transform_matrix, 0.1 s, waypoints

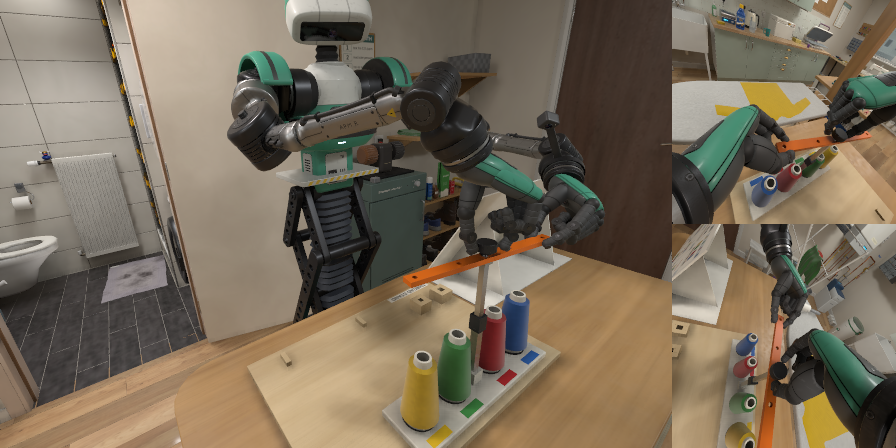R 622 -148 271, -1 0 -100, 44 90 0, 20, tips 15 23 124, 15 71 125, 6 43 74, -10 40 66, -21 39 59. L 639 -30 253, -16 -80 -58, -98 20 0, 4, tips 16 -34 124, 16 -61 126, 7 -45 63, -10 -42 56, -22 -42 51. Base. Camera 842 -545 464, -78 51 -36, 56 83 -5
right matrix: -0.896 0.444 -0.005 0.622 0.444 0.896 0.000 -0.148 0.005 -0.002 -1.000 0.271; gripper: 0.020; thumb: 0.015 0.023 0.124; index: 0.015 0.071 0.125; middle: 0.006 0.043 0.074; ring: -0.010 0.040 0.066; little: -0.021 0.039 0.059
left matrix: -0.114 -0.980 -0.160 0.639 -0.564 0.197 -0.802 -0.030 0.818 -0.002 -0.576 0.253; gripper: 0.004; thumb: 0.016 -0.034 0.124; index: 0.016 -0.061 0.126; middle: 0.007 -0.045 0.063; ring: -0.010 -0.042 0.056; little: -0.022 -0.042 0.051
base: 0.000 0.000 0.000

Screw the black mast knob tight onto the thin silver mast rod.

right matrix: -0.894 0.447 -0.005 0.620 0.447 0.894 0.001 -0.149 0.005 -0.002 -1.000 0.271; gripper: 0.016; thumb: 0.015 0.025 0.124; index: 0.015 0.069 0.125; middle: 0.006 0.044 0.074; ring: -0.010 0.041 0.066
left matrix: -0.111 -0.981 -0.160 0.638 -0.567 0.195 -0.801 -0.031 0.816 0.002 -0.577 0.252; gripper: 0.000; thumb: 0.017 -0.051 0.119; index: 0.018 -0.044 0.120; ring: -0.011 -0.042 0.056; little: -0.021 -0.041 0.052
